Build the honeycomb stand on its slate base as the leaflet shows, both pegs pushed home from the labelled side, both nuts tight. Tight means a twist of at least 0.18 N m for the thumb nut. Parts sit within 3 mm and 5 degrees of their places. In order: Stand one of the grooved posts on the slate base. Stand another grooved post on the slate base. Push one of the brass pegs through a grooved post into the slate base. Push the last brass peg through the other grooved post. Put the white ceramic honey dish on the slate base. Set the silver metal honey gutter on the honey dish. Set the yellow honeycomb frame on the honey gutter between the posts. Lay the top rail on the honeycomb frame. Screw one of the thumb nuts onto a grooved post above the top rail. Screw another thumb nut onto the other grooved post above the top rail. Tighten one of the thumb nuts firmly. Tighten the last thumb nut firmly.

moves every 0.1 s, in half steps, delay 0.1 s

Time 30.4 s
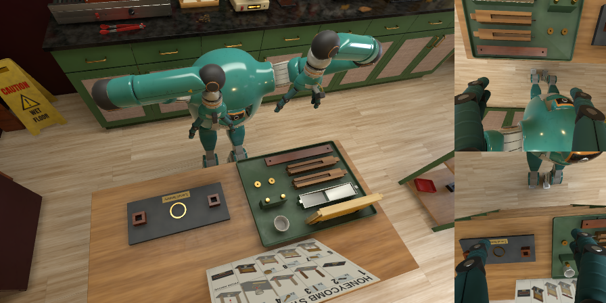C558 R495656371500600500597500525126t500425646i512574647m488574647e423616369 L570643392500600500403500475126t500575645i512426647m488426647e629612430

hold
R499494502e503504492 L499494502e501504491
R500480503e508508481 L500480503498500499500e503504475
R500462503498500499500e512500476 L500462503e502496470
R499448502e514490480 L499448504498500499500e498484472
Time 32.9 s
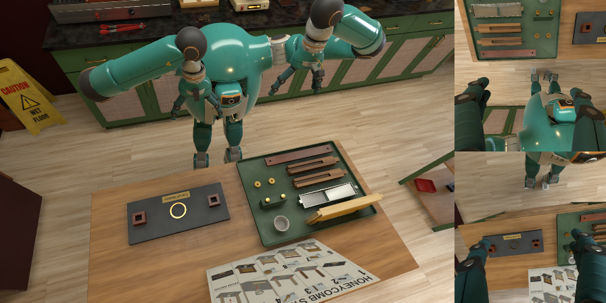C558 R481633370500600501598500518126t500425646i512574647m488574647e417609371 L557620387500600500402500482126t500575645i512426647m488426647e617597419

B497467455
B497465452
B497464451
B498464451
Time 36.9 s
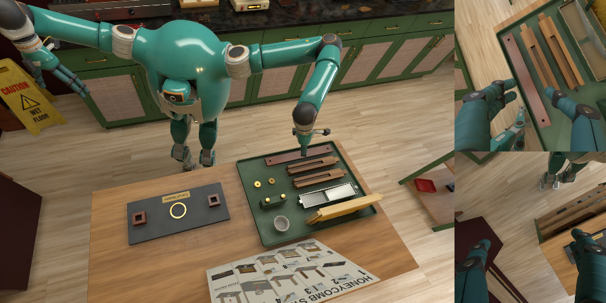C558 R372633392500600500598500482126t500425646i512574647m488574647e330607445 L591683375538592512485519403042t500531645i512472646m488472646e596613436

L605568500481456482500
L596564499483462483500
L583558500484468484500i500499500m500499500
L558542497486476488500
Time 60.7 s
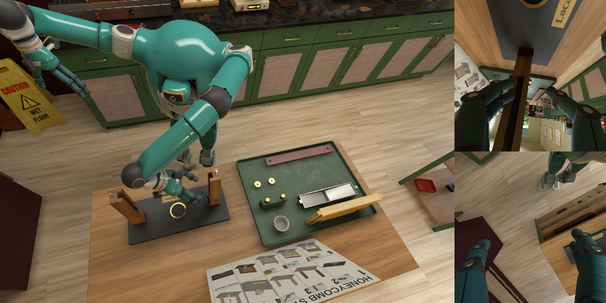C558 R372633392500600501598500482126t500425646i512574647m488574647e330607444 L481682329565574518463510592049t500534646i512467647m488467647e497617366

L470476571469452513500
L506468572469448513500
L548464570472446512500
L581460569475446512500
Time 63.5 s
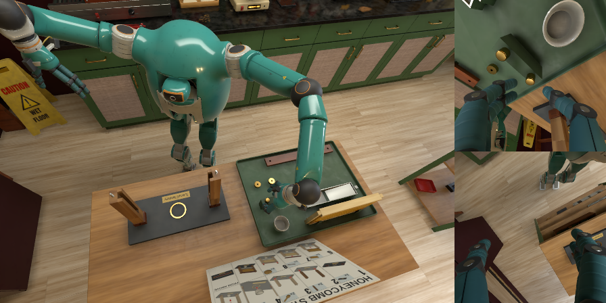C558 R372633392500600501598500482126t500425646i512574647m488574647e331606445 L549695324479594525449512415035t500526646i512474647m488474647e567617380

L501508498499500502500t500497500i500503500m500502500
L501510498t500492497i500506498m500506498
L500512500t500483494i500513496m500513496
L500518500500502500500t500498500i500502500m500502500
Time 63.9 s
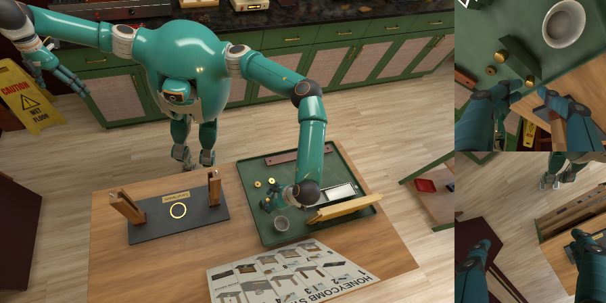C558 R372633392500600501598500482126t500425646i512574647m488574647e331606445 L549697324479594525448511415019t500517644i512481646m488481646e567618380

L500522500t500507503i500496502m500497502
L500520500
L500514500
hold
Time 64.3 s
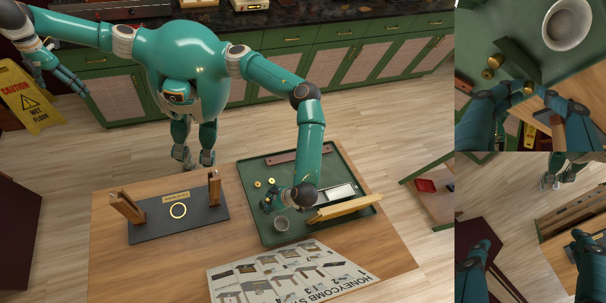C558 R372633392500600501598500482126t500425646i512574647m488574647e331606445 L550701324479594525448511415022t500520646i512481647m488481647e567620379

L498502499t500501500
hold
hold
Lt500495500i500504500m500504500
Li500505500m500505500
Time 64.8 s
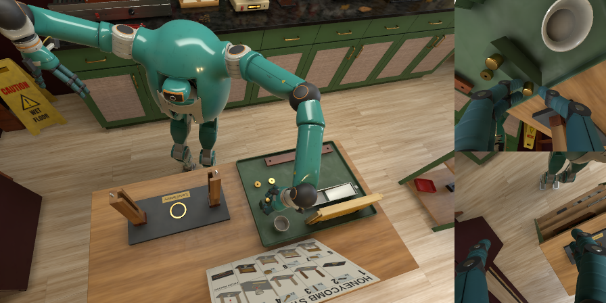C558 R372633392500600501598500482126t500425646i512574647m488574647e331606445 L549701324479594525448511415024t500521646i512480647m488481647e567620379

Lt500495500i500505500m500505500
Lt500494500i500506500m500505500
Lt500495500i500506500m500505500
Lt500495500i500506500m500506500
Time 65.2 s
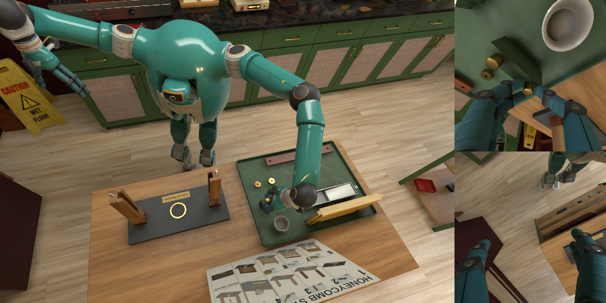C558 R372633392500600501598500482126t500425646i512574647m488574647e331606445 L549701324479594525448511415013t500515646i512483647m488485647e567620379

Lt500500499i500506500m500501500
Lt500497499i500503499m500503499
Lt500492497i500506498m500506498
Lt500488495i500508496m500508496
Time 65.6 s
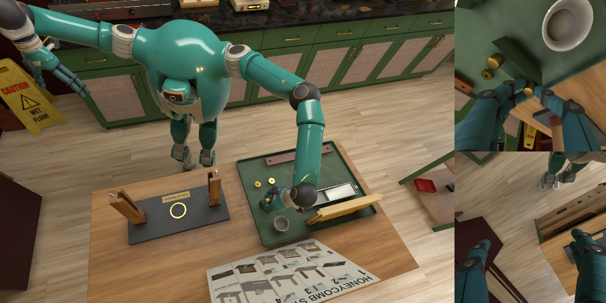C558 R372633392500600501598500482126t500425646i512574647m488574647e331606445 L549701324479594525448511415010t500514646i512486648m488487647e567620379

Lt500488495i500509496m500509496
Li500510496m500509496
hold
hold
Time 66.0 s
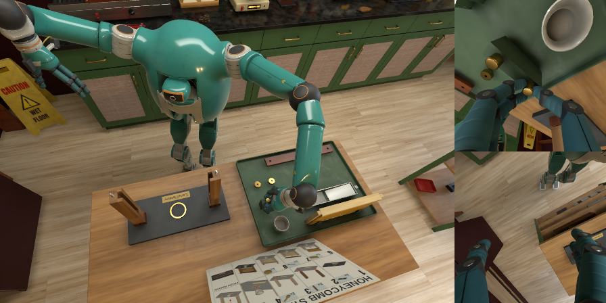C558 R372633392500600501598500482126t500425646i512574647m488574647e331606445 L549701324479594525448511415007t500512645i512486646m488489647e567620379

L500494500
L500484500
L500468500t500491496i500508497m500507497
L500456500t500492497i500507498m500506498
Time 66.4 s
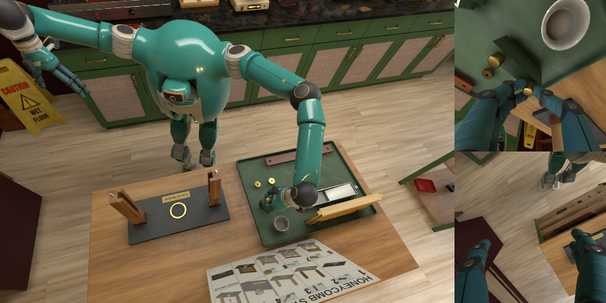C558 R372633391500600501598500482126t500425646i512574647m488574647e331607445 L549699323479594525448511415007t500512645i512486646m488489646e567620380

L500444500
L496442502
L483450510494504498500
L463462521488506496500t500491496i500508497e519458533
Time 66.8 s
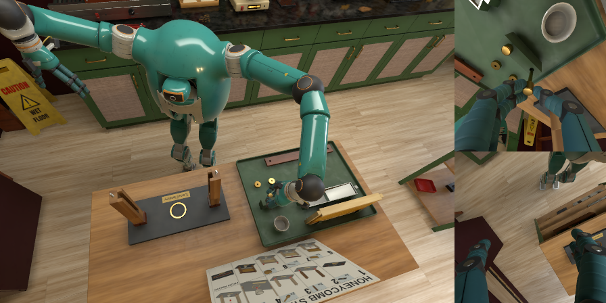C558 R372633392500600500598500482126t500425646i512574647m488574647e331606445 L549688324479595525448510415007t500512645i512486647m488489647e568615382

L439478535480510491500t500490496i500509497m500508497e525454544
L418494548472516488500t500491496i500508497m500507497e529460549
L399504557464520485500t500492497i500507498m500506498e522466542
L390514562464520482500t500491496i500508497e506470523
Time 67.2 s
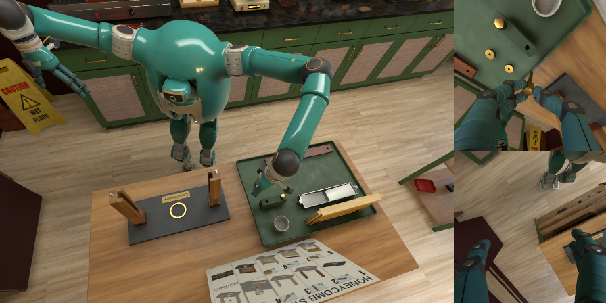C558 R372633392500600500598500482126t500425646i512574647m488574647e330607445 L535684332488599509440500420007t500512645i512486647m488489647e573606390

L385516563465520480500t500491497e483470500
L385518563466522479500t500492497i500507498e458462480
L383514555464522478500
L383518545466520476500
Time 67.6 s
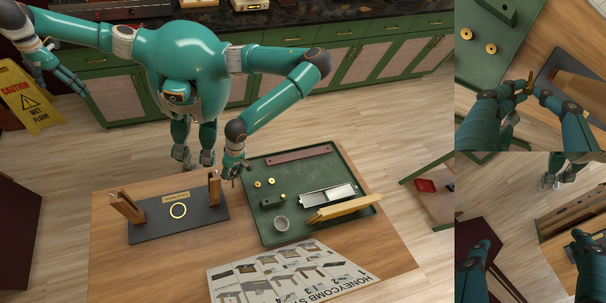C558 R372633392500600501598500482126t500425646i512574647m488574647e330607444 L511687344503598482427490432007t500512646i512486647m488489647e570599391

L379522530467518474500
L376522513468518473500
L373522504469518471500e298496447
L372522501469518468500e289510470
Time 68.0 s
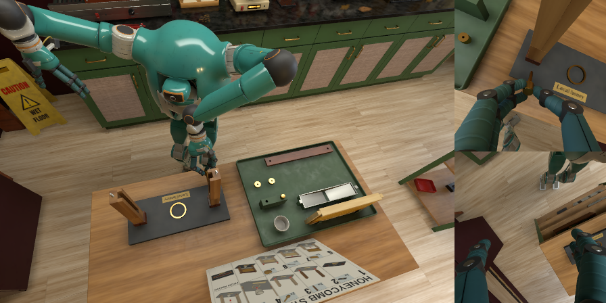C558 R372633391500600501598500482126t500425646i512574647m488574647e331607444 L485692349517589458416491446007t500512646i512486647m488489647e540593377

L374522499469518468500e295528493
L374524499470516467500e306546513
L377528494471514465500t500490496i500509496m500507497e318562529
L378530490472514463500t500489495i500510496m500508497e335576543
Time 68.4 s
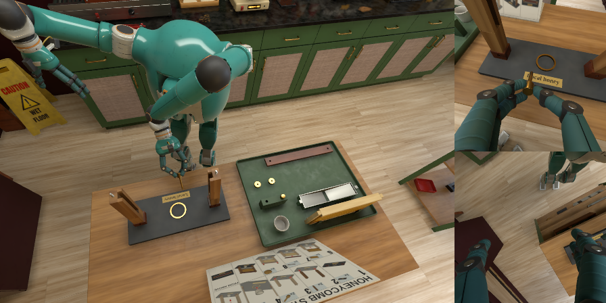C558 R372633392500600501598500482126t500425646i512574647m488574647e331607444 L459696348531571437409502458007t500512646i512486647m488489647e496598374

L385536476475514463500e360594551
L397538459474512464500
L412540448475510466500
L427544447480508469500e442632535
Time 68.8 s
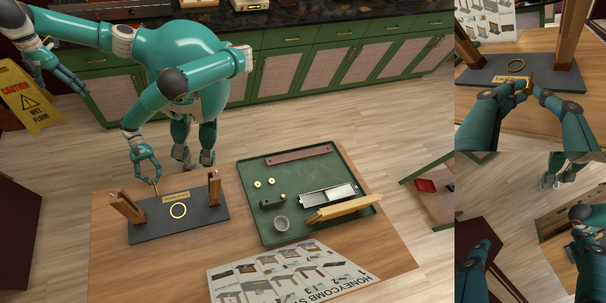C558 R372633392500600500598500482126t500425646i512574647m488574647e331606445 L435704342541547422409519463007t500512645i512486647m488489647e465617384

L448530456484506477500e472614519
L470520469489504485500e489582512
L488508482493504493500e497542505
L497504493t500491496i500508497m500507498
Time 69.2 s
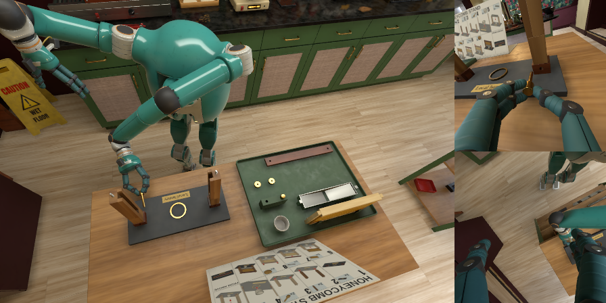C558 R372633391500600501598500482126t500425646i512574647m488574647e330607444 L425709334545533417411529464007t500512645i512486647m488489647e457641390

Lt500492497i500507497m500505498
hold
hold
Lt500492497
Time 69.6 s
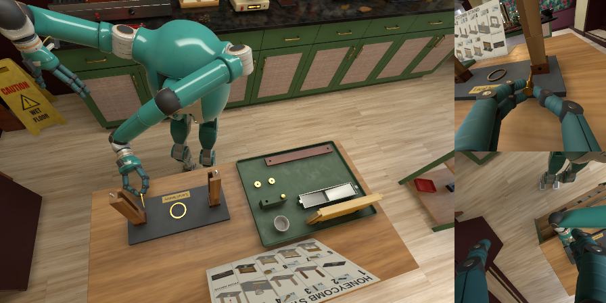C558 R372633392500600501598500482126t500425646i512574647m488574647e331607445 L425709334544532416411529464007t500512646i512486647m488489647e457643391

hold
L501500498
hold
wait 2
L496500499500504500500
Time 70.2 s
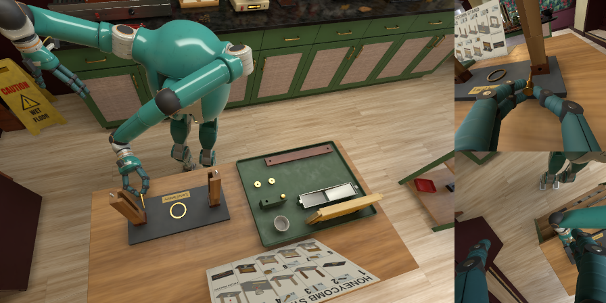C558 R372633392500600501598500482126t500425646i512574647m488574647e330607445 L425709333544532416411529464007t500512646i512486647m488489647e457643390

L490502498499508502500e505500493
L487502494498510503500e507504490
L487504491499508502500e507508493
L492500487499504502500
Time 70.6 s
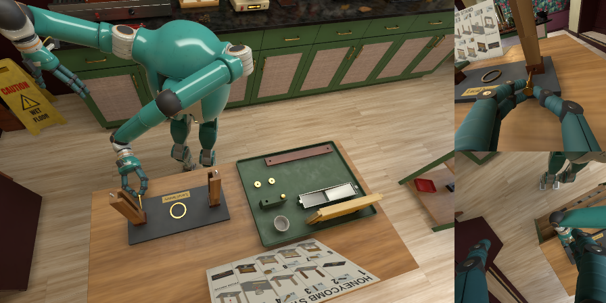C558 R372633392500600501598500482126t500425646i512574647m488574647e330607444 L423710332539532414409527469007t500512646i512486647m488489647e458643389

L498502489
L502500487
L504500488
L502502490
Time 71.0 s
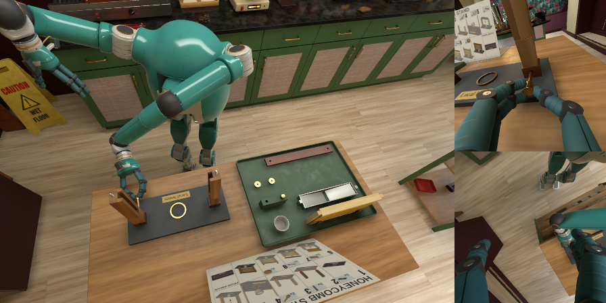C558 R372633392500600500598500482126t500425646i512574647m488574647e330607444 L422710330538532413408527470007t500512646i512486647m488489647e458644389

L502502494
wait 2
L500498500
hold
L501500498
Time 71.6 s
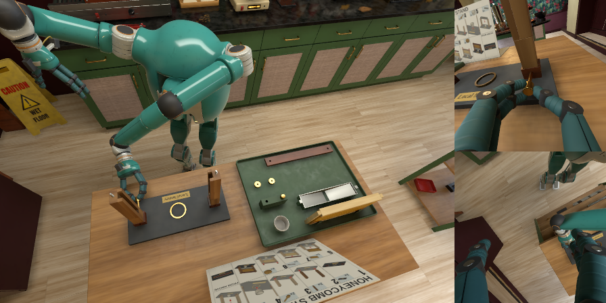C558 R372633392500600501598500482126t500425646i512574647m488574647e330607444 L423710329538532413408527470007t500512646i512486647m488489647e459644388

L501502496
L501502491e507510493
L504502488e511514491
L505504482497500500500e510516492
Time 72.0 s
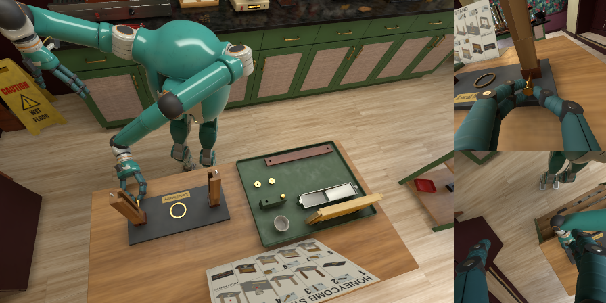C558 R372633392500600501598500482126t500425646i512574647m488574647e330607444 L423710328538532413408527470007t500512646i512486647m488489647e459645388

L505504479496502499500
L508508479
L507502476
L507502476
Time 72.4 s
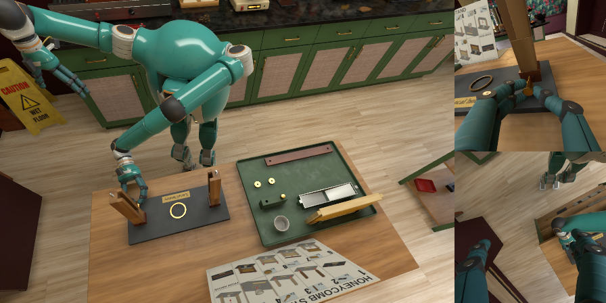C558 R372633392500600501598500482126t500425646i512574647m488574647e330607444 L424711324537531412408526470007t500512646i512486646m488489646e461648386

L507500476
L507500476t500490496i500508498m500506498
L505500482t500489495i500509497m500507497
L505500486498500499500t500488495m500508497
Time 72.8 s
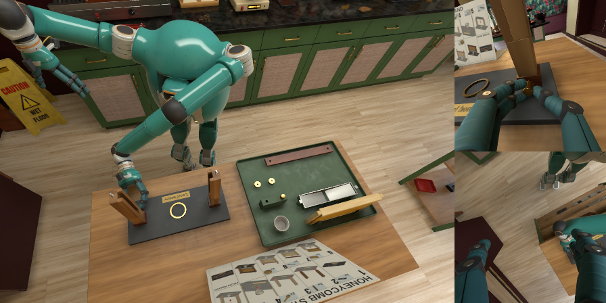C558 R372633392500600500598500482126t500425646i512574647m488574647e330607444 L425712319537531412408526470007t500512646i512486646m488489647e462649386

Le504510498
hold
hold
hold
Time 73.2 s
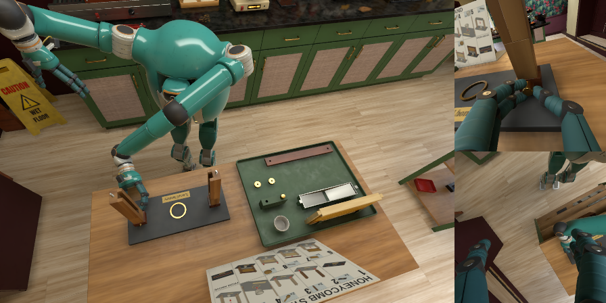C558 R372633392500600500598500482126t500425646i512574647m488574647e330607445 L426712318538530412408527470007t500512646i512487646m488489647e463651385

Lt500494498i500505499m500504499
Lt500501500i500501500m500501500
Lt500501500i500498500m500499500
Lt500502500i500497500m500497500
L500500497t500503500i500496500m500496500
Lt500507499i500493500m500493499
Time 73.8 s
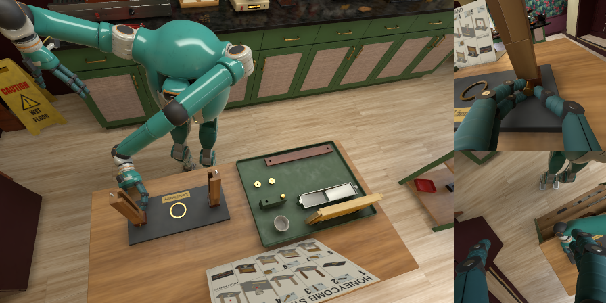C558 R372633392500600500598500482126t500425646i512574647m488574647e330607445 L426712318538530412408527470010t500514646i512485646m488487647e463651385

Lt500508500i500492501m500494500
Lt500508500i500493501m500496500
Lt500506500i500495500m500499500
Lt500501500
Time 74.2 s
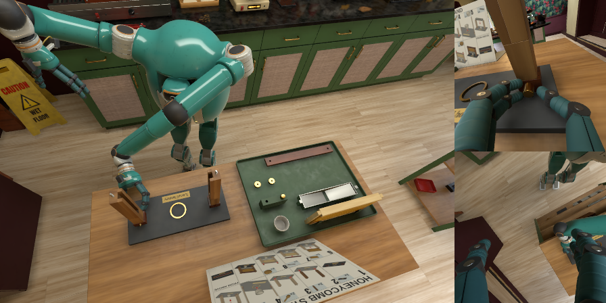C558 R372633392500600501598500482126t500425646i512574647m488574647e330607445 L426712317538530412408527470023t500521645i512479646m488481647e463651385

L500500503t500498501i500496501
L498500506t500497500i500498501
L496496512t500498500i500502500
L492492521i500505500
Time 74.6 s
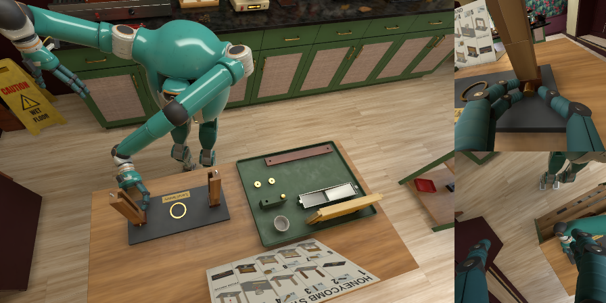C558 R372633392500600501598500482126t500425646i512574647m488574647e330607444 L426712318538530412408527470026t500521646i512475647m488481647e463651385

L494480530500500503500i500505500
L501466537502498504500i500504500
L517454541506498509500
L537444545511498515500
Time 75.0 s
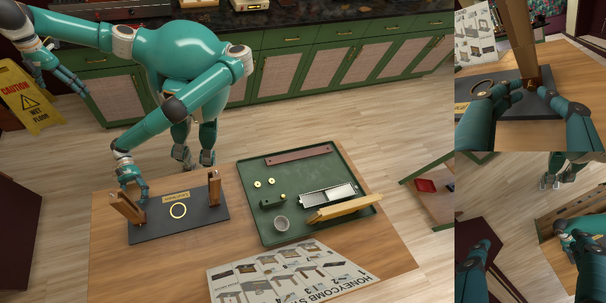C558 R372633392500600501598500482126t500425646i512574647m488574647e330607444 L425708324537531412408525470022t500520645i512480647m488481647e463644384

L560436547517496521500
L579432548520494527500
L592432550523492530500
L598430552526490533500
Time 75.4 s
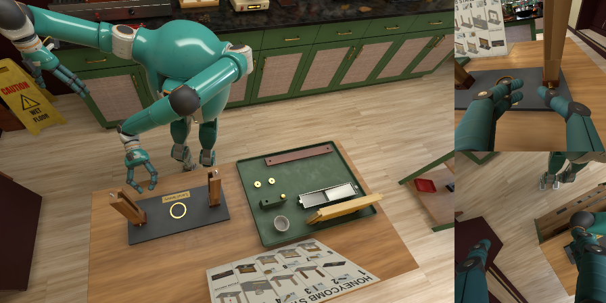C558 R372633392501600501598500482126t500425646i512574647m488574647e330607445 L436695334533546417406515471022t500520645i512481647m488481647e477623374

L599430550527488531500
L600430548527486531500
L604438543528486529500
L608452534531486529500
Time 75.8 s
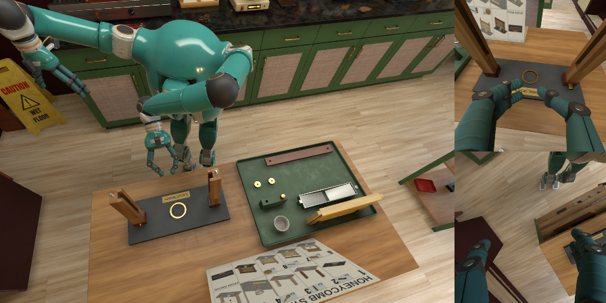C558 R372633392501600501598500482126t500425646i512574647m488574647e330607445 L457680345525567430406498465022t500520645i512481647m488481647e506605368

L614470519531484529500
L621488504529482528500
L627502493530482526500
L628510485532484525500
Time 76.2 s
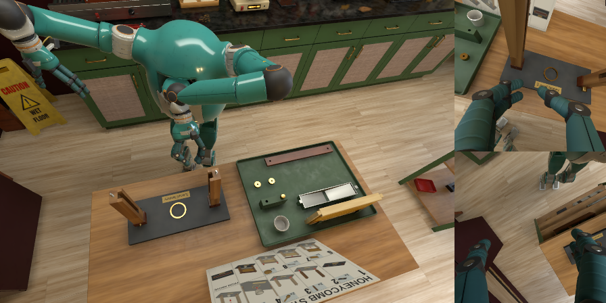C558 R372633392501600501598499482126t500425646i512574647m488574647e330607445 L481673350515584448412487454022t500520645i512481647m488481647e543602373

L630514481532482525500e641526589
L630516481531482522500
L627516479531482522500
L626520476532482520500
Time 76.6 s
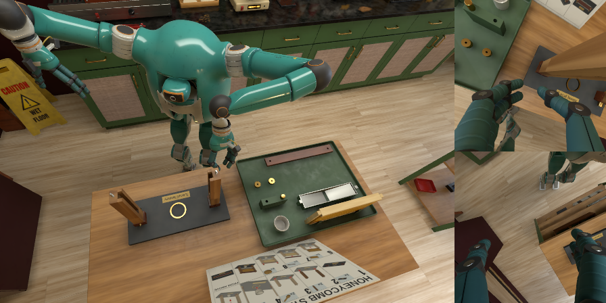C558 R372633392501600501598500482126t500425646i512574647m488574647e330607444 L508676347504595470422485440022t500520645i512481647m488481647e575608391

L624526470533480519500
L623530464535480517500
L619534459534482514500
L617540455534482514500e490514476
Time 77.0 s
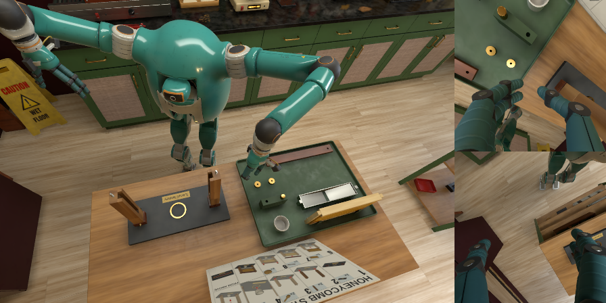C558 R372633392500600500598500482126t500425646i512574647m488574647e330607445 L534681341493600495434491426022t500520645i512481647m488481647e585613402

L608542454534482511500e478524455
L598540454530484509500e469532444
L580540463524486507500
L554528472517490504500
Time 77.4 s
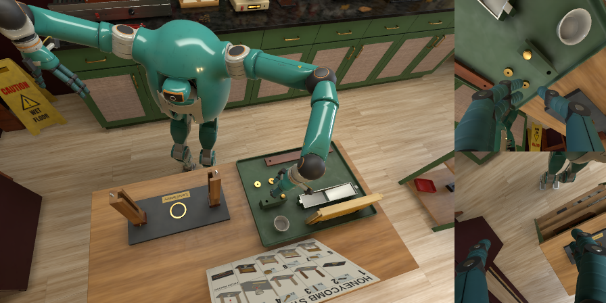C558 R372633392500600500598500482126t500425646i512574647m488574647e330607445 L558690332482597518444505417022t500520645i512481647m488481647e581619394

L531516483510494502500
hold
hold
hold
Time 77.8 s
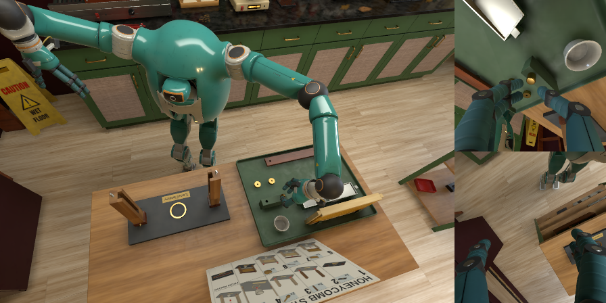C558 R372633392500600500598500482126t500425646i512574647m488574647e330607445 L565694328478594526448511415022t500520645i512481647m488481647e576624386

L501500498
hold
hold
L500504500t500501500i500499500m500499500
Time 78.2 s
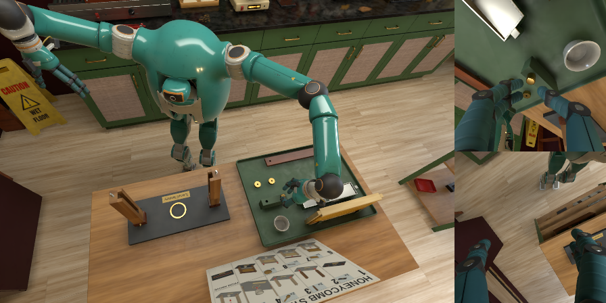C558 R372633392500600501598500482126t500425646i512574647m488574647e330607445 L565694328478594526448511415022t500520645i512481647m488481647e576624386

L500510500
L498518499
L498522499
L500524500
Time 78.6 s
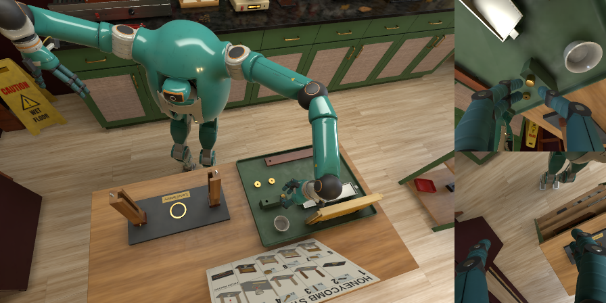C558 R372633392500600501598500482126t500425646i512574647m488574647e330607445 L565696328479594526448511415023t500521645i512480647m488480647e576625386

L501522498
L498516499
L500510500
hold
